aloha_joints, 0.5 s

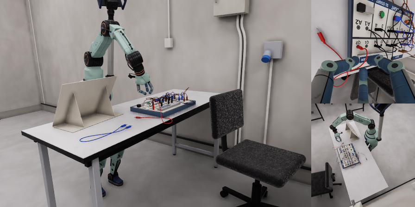R joints 14 45 76 32 71 -98, 536 -17 919, -13 52 -84, 42 80 43, 18, tips 0 -17 147, 15 8 147, -15 9 147. Torso joints 278. Base. Camera 1478 -1069 1174, -62 75 -23, 77 63 -3
[0.246, 0.791, 1.334, 0.559, 1.242, -1.704, 0.13, 0.000, -0.017, 0.147, 0.015, 0.008, 0.147, -0.015, 0.009, 0.147, 0.278, 0.000, 0.000, 0.000]

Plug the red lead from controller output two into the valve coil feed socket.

[0.172, 0.965, 0.986, 0.182, 1.467, -1.033, 0.13, 0.000, -0.018, 0.146, 0.015, 0.008, 0.146, -0.016, 0.009, 0.147, 0.278, 0.000, 0.000, 0.000]
